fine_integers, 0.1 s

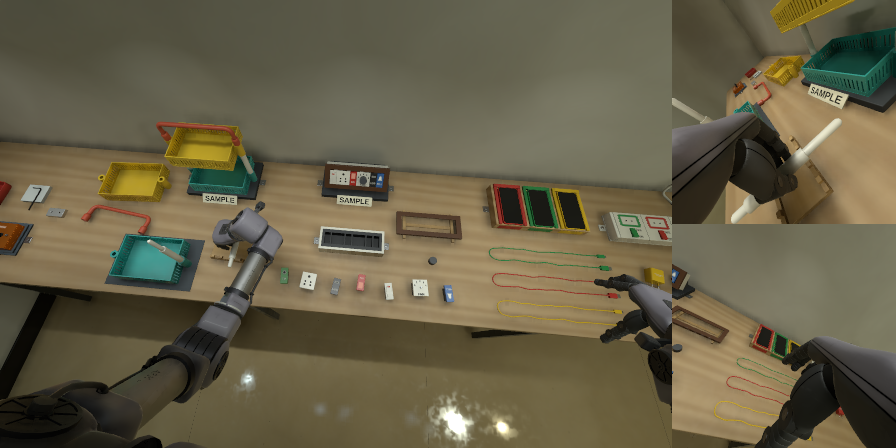R 481 -484 324, 0 0 -100, 100 0 0, 96, tips 15 -12 123, 26 105 124, 5 106 125, -16 106 122, -40 102 103. L 418 438 78, 0 0 -100, 9 -100 0, 14, tips 15 -32 125, 22 -62 125, 5 -60 126, -12 -58 122, -30 -57 109. Base. Head 20 66. Camera 216 20 936, 38 14 -91, 34 -94 0
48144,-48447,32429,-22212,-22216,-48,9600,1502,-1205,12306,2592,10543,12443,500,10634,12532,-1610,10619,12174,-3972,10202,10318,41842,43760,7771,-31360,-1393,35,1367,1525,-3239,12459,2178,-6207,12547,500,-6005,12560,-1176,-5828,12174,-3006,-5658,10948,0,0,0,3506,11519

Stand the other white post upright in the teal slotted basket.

48146,-48441,32427,-22211,-22216,-49,9600,1499,-1201,12307,2591,10539,12445,500,10631,12533,-1610,10615,12175,-3972,10200,10320,41976,43623,7918,-31424,-1257,-139,36,1538,-4389,12134,2084,-5614,12354,500,-5558,12381,-1179,-5614,12093,-2997,-5593,10945,-2,11,1,3504,11519
